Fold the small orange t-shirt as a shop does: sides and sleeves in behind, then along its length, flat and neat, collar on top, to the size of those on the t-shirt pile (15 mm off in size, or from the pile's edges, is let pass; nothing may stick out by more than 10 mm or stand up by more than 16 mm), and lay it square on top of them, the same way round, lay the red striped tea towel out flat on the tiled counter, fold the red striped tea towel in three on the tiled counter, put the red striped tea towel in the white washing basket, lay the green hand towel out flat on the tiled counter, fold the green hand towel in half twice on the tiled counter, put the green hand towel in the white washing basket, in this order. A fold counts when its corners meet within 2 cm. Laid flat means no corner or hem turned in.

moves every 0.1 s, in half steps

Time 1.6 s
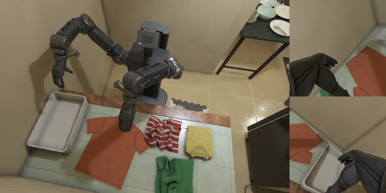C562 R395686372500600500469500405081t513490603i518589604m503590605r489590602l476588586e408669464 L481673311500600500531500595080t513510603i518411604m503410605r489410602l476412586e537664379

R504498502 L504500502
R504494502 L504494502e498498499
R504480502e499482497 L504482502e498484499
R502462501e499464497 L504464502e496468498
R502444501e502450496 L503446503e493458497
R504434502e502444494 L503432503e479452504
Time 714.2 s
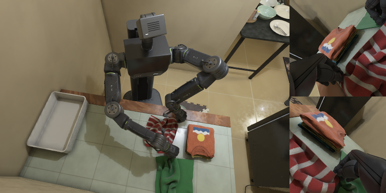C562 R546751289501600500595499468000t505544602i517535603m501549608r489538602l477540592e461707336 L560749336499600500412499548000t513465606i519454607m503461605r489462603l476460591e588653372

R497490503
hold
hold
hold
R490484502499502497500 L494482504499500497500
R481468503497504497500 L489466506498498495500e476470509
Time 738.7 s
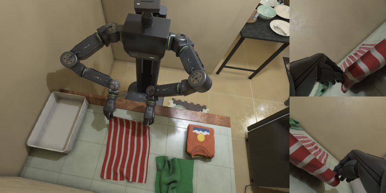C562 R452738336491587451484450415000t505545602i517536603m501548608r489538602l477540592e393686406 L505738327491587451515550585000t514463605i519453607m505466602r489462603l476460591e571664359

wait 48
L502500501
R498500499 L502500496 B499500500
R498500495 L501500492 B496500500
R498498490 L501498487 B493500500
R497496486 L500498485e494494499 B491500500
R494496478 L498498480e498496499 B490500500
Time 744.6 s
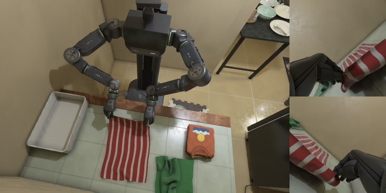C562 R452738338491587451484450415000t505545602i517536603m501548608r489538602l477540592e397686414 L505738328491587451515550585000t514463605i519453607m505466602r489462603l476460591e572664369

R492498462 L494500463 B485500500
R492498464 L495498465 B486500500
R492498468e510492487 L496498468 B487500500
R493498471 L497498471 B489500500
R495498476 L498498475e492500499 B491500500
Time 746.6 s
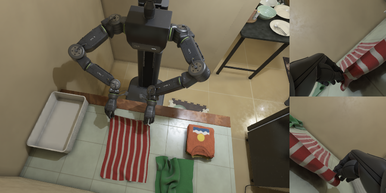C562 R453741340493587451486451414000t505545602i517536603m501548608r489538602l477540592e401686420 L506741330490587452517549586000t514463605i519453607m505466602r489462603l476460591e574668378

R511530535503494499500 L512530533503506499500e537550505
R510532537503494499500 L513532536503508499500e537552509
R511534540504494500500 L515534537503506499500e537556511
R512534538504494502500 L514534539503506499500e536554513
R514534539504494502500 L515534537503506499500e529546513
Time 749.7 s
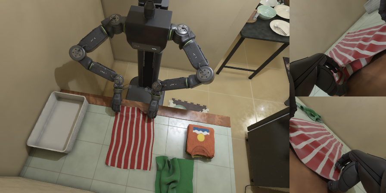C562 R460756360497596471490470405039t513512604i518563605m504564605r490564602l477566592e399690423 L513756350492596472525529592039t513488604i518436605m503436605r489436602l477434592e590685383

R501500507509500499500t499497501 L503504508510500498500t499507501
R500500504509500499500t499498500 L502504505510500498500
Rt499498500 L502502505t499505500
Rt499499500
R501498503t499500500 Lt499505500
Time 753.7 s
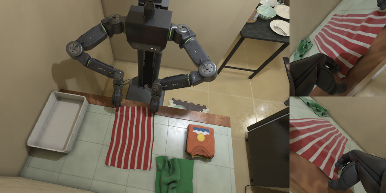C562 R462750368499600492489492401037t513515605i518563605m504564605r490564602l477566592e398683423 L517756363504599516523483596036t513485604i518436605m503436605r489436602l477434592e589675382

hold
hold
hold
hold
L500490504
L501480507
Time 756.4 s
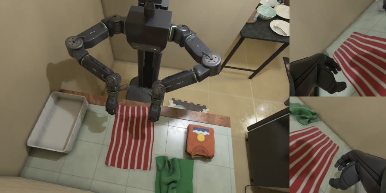C562 R459723343500600500484500401030t512518605i518561606m504560605r490561602l477563592e405668415 L514724333500600501520499598029t512482605i518440605m503440605r489439602l477437592e588661383

R487454423 L489448413
R486462426 L492454423
R486470435498502499500e534490476 L493462434498498499500e462492488
R492480457 L497474457e473492493
L498486480
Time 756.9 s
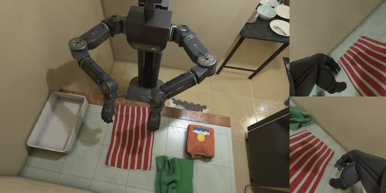C562 R457717329500600500482500402030t512518605i518561606m504560605r490561602l477563592e412665411 L512717319500600501518499598030t512482605i518439605m503440605r489439602l477437592e581659381

hold
hold
hold
R499500502
B502500500
B509500500
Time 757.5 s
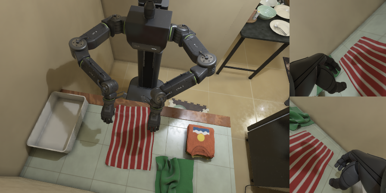C562 R457716328500600500482500402030t512518605i518561606m504560605r490561602l477563592e412665410 L512716318500600501518499598030t512482605i518439605m503440605r489439602l477437592e580658380

B519501500
B529502501
B537502501
B543502501
B546502501
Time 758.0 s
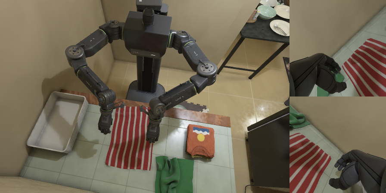C562 R455717311500600500482500402030t512518605i518561606m504560605r490561602l477563592e410665393 L510717301500600501518499598030t512482605i518439605m503440605r489439602l477437592e578659364

B547502501
B545502500
B542502500
B536502501
B527501501
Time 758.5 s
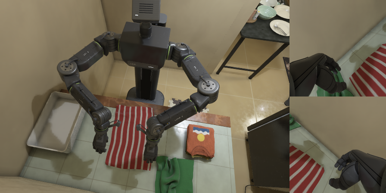C562 R452717288500600500482500402030t512518605i518561606m504560605r490561602l477563592e406665370 L507717278500600501518499598030t512482605i518439605m503440605r489439602l477437592e575658341

B518501500
hold
hold
hold
hold
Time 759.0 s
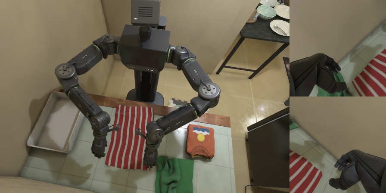C562 R451716285500600499482499402030t512518605i518561606m504560605r490561602l477563592e406665366 L507716275500600500518500598030t512482605i518439605m503440605r489439602l477437592e575658337

hold
hold
hold
hold
hold
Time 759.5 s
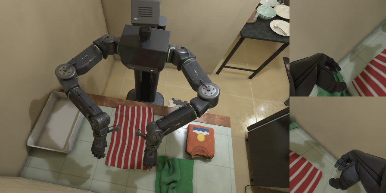C562 R451716284500600500482500402030t512518605i518561606m504560605r490561602l477563592e406665366 L507716274500600501518499598030t512482605i518439605m503440605r489439602l477437592e575658337

hold
hold
hold
R501506503e503510497 L501506503e496510498
R500518504e503522497 L501518503e496522498
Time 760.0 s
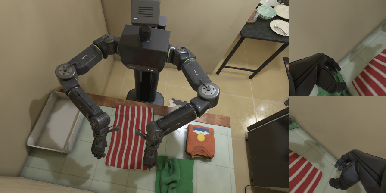C562 R451717284500600500482500402030t512518605i518561606m504560605r490561602l477563592e406665366 L507717274500600501518499598030t512482605i518439605m503440605r489439602l477437592e575658337

R500536504e503540497 L501536503e496540498
R499552502e503554497 L501552503e496554498
R499566502e503564497 L499566502e497564497
R499562502e503560497 L499562502e497560497
R501552503e503552497 L501552503e496554498
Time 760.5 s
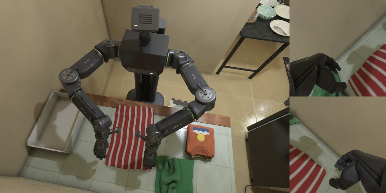C562 R451728284500600500482500402030t512518605i518561606m504560605r490561602l477563592e406676365 L507728274500600501518499598030t512482605i518439605m503440605r489439602l477437592e575669336

R501548503e503552497 L500548504e496552498
R501548503e503552497 L500546504e496552498
R501546503e503552497 L501546503e496550498
R499546502e503550499 L499546502e496550498
R499548502e503550499 L499548502e496552498
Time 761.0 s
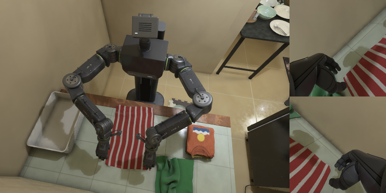C562 R451737284500600500482500402030t512518605i518561606m504560605r490561602l477563592e406686365 L507737274500600500518499598030t512482605i518439605m503440605r489439602l477437592e575679336

R499542502e503548499 L501542503e496550498
R501528503e503538499 L501528503e497540501
hold
hold
hold
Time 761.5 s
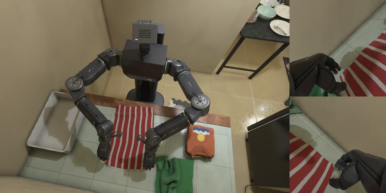C562 R451744284500600500482500402030t512518605i518561606m504560605r490561602l477563592e406692366 L507744274500600501518499598030t512482605i518439605m503440605r489439602l477437592e575686337

hold
hold
R495508496 L500508500
R490514487 L501514498
R487522479 L502522496
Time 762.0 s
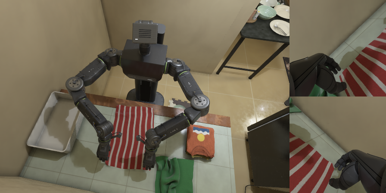C562 R450745282500600500482500402030t512518605i518561606m504560605r490561602l477563592e406693365 L507745274500600500518499598030t512482605i518439605m503440605r489439602l477437592e575686337

R485526474 L502526494
R486528472502500501500 L504530495
R484528471 L504528495
R485526474 L502526494
R487522479500502500500 L502522494
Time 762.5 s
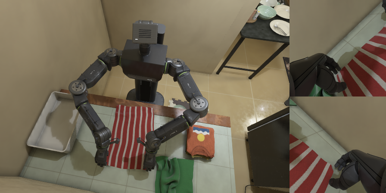C562 R447751276500600501482501402030t512518605i518561606m504560605r490561602l477563592e410697363 L507751272500600501518499598030t512482605i518439605m503440605r489439602l477437592e574690336

R490514487 L501514498
hold
L501502503
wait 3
R501500503
R501504503 L499502502497502501500
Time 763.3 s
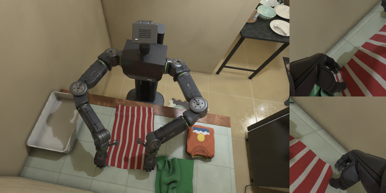C562 R446753275500600501482501402030t512518605i518561606m504560605r490561602l477563592e411699362 L507753272500600501518499598030t512482605i518439605m503440605r489439602l477437592e574691335

R503508503 L499506502
R503510503 L501508503
R504510502 L501508503
R505510504 L501508503
R505510504500498500500 L501510503
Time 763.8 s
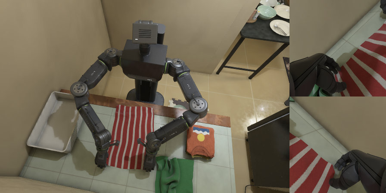C562 R447755275500600501482501402030t512518605i518561606m504560605r490561602l477563592e411700362 L507754272500600499518501598030t512482605i518439605m503440605r489439602l477437592e574692335

R505510504 L501510503
R505510504 L499508502
R506508507 L499508502
R508508508 L499508502
R509508508 L501510503
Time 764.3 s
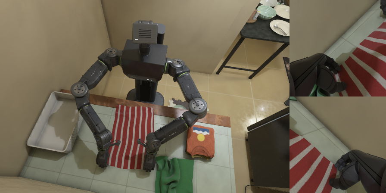C562 R448757276500600501482501402030t512518605i518561606m504560605r490561602l477563592e411701362 L507757272500600499518501598030t512482605i518439605m503440605r489439602l477437592e574693335

R509508508 L501510503
R509506510 L501510503e493502497
R509506510 L501508503
L498504504
hold
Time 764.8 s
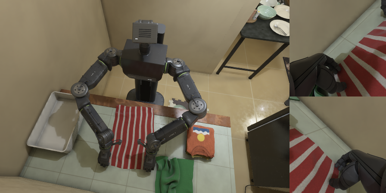C562 R450758277500600501482501402030t512518605i518561606m504560605r490561602l477563592e411701362 L507759272500600499518501598030t512482605i518439605m503440605r489439602l477437592e574693335

R499498502 L499498502
Ri500499500
Lm500499500
Ri500499499
hold
Lt501500500
hold
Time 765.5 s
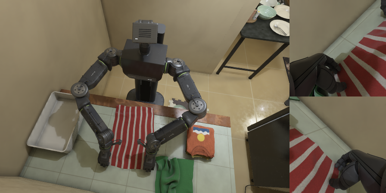C562 R450758277500600501483501402030t512518605i518560605m504560605r490561602l477563592e411701362 L507758272500600499518501598030t512482605i518439605m503439605r489439602l477437592e573693335

R501500503i500501501 L501500503
R501502503 L501502503
R501504503
R499506502 L499504502
L499504502t499500500m500501500
R500504500
hold
Rm500501500
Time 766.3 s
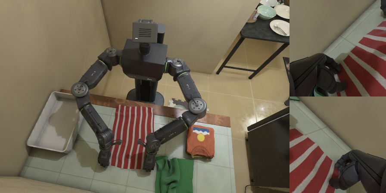C562 R450759277500600501483501402030t512518605i517560605m504560605r490561602l477563592e411701362 L507759272500600499518501598029t512482604i518439605m503440605r489439602l477437592e573694335

hold
Rt501500499 Lt500501500
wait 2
Lm500499500
Rt500500501i501502500 Li500500501
hold
R496502498 L497502497
R493502495 L495502491
R491502492 L492502488
R489504489m499500500 L493502486t501500500
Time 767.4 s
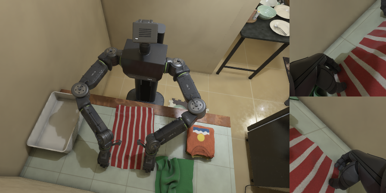C562 R449759276500600501483501402030t513518605i518560605m504561605r490561602l477563592e412701361 L507759271500600499518501598030t512483604i518441606m503439605r489439602l477437592e572694335

R488504488 L493502486
R488504488t499501499 L493502486i500498500
R488504488i499502500 L491502485
R488504488m500500501 L490504487t500499500i500497500
R489504491 L490502487
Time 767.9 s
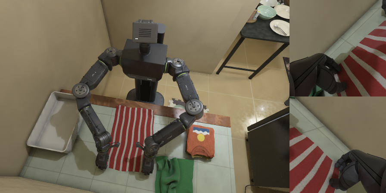C562 R447759273500600501483501402029t512518604i518561605m503560605r490561602l477563592e413702361 L505759267500600499518501598030t513483604i517440605m503439605r489439602l477437592e569695334

R489504491 L493502486
R489504489t500499501 L491502485
R488504488i500501501 L491504485
R488504488m501503501 L491502485
R488504488 L493502486
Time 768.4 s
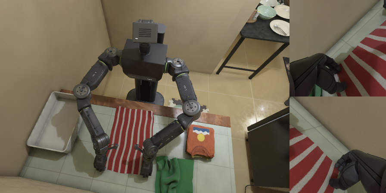C562 R445759271500600501483501402030t512518605i517560605m503559605r490561602l477563592e414703360 L503759264500600499518501598030t513482604i517439605m503439605r489439602l477437592e566696333

R489506489 L491504485
R488504488 L491504485
R489504491t501501499i501502500 L491502485t500499500
R488504488m500503500 L491502485
R489504489 L493504486
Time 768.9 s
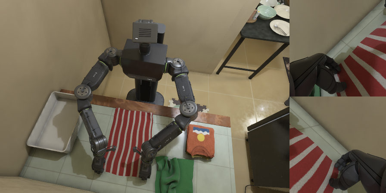C562 R442759268500600501483501402029t513518604i518560605m504560605r490561602l477563592e416704359 L501759261500600500519500598030t513482604i517439605m503439605r489439602l477437592e562697332

R488504488 L493504486
R489504491t499499501i500502501m499502501 L493502486
R489504491m499501501 L493502486t500499500
R492504494 Li501499500
Ri499502500 L497502497
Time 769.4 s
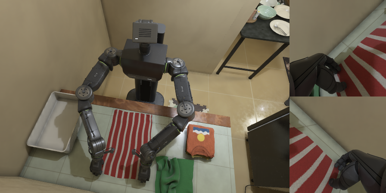C562 R440758266500600501483501402031t513518605i518561606m503562606r490561602l477563592e417704359 L500759258500600500518500598030t513482604i518439605m503439605r489439602l477437592e559698332

L498502499
Rm500501500
Rt500501499 Li500499500
R499504502m500501500
R499500502i500501500m500500501 L499498502i499499500
R499494502m500500501 L499490502m500501500
R499486502m500499500 L499482502
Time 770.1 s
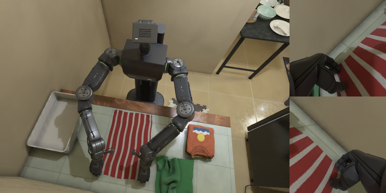C562 R440758265500600501483501402030t513519604i517562605m503561606r490561602l477563592e417704358 L500758258500600500518500598030t513481604i517438605m503439605r489439602l477437592e558698332

R500476504i500499500 L501472503i500501500
R500470504 L501468503t500501500
R501466503 L500466500m500499500
R501468503 L500468496
R500468500 L498470490
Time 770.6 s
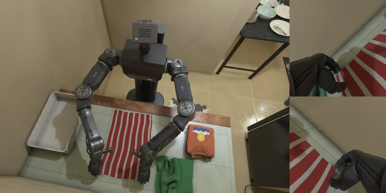C562 R440752265500600501482501402029t513519604i517561605m503560605r490561602l477563592e417702359 L500752257500600499518501598030t512482604i518439605m503439605r489439602l477437592e559696332

R500470500 L497472488
R500472500 L497476486
R500480500 L498482488
hold
hold
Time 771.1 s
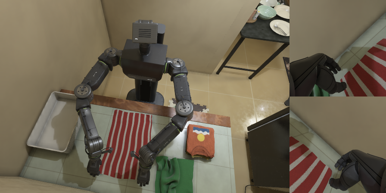C562 R440748264500600501483501402029t513519604i517561605m503560605r490561602l477563592e417700358 L499748254500600500518500598030t512482604i518439605m503439605r489439602l477437592e556695332

R501496503
L501498503
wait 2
L501498503
R501502503 L500500504
R499506502 L501504507
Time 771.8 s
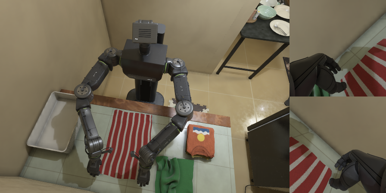C562 R440748264500600501483501402029t513519604i517561605m503560605r490561602l477563592e417700358 L499748254500600499518501598030t512482604i518439605m503439605r489439602l477437592e556695332

R498510504 L502508510
R498512504 L502510510
R498512504 L502510512
R501512503498502499500 L502512512
R501512503 L502512510
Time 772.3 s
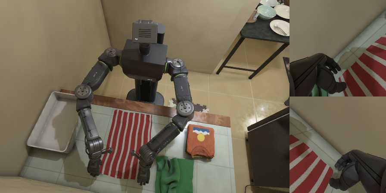C562 R440750264500600501482501402029t513519604i517561605m503560605r490561602l477563592e417701358 L499750255500600499518501598030t512482604i518439605m503439605r489439602l477437592e557696332

R501512503 L502512510
R498512504500500500500 L502512510
R498512504 L501512509
R501512503 L501512507
R501512503 L499512506
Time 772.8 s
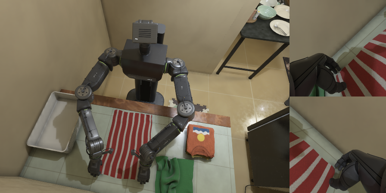C562 R439754264500600501482501402029t513519604i517561605m503560605r490561602l477563592e417703358 L499753257500600499518501598030t512482604i518439605m503439605r489439602l477437592e559697332

R501512503 L500512504e492506499
R500514504 L500514504e490504498
R502514505 L501512503
R504512506 L501512503
R504512506 L501514503
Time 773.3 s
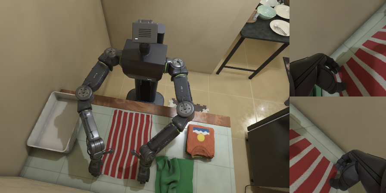C562 R440757264500600501482501402029t513519604i517561605m503560605r490561602l477563592e418704358 L499756257500600499518501598030t512482604i518439605m503439605r489439602l477437592e558697332

R505512504 L501514503
R505512504 L500514504
hold
L501504503
R500502504
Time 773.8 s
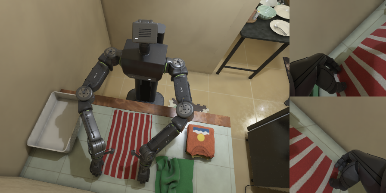C562 R440759265500600500482500402029t513519604i517561605m503560605r490561602l477563592e418705358 L499759257500600499518501598030t512482604i518439605m503439605r489439602l477437592e558699332

Rm500501500
hold
L501500503
Ri501499500
hold
L501502503
R501504503
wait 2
Rm501501500 L500502500
R500504500 L499502497i500500501
R499502497 L499502493m500501501
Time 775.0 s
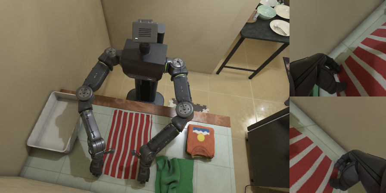C562 R440759265500600500482500402029t513519604i518560605m504561605r490561602l477563592e418705358 L499759257500600499518501598030t512482604i518440605m503439605r489439602l477437592e558699332

R501504494i499500500 L499502491
R499504493m499500501 L499502491
R499504493 L499502493m500499500
R499504493t500499501i500502501m499501501 L497504492
R499504493i500503501 L497504492i500498500m500498500
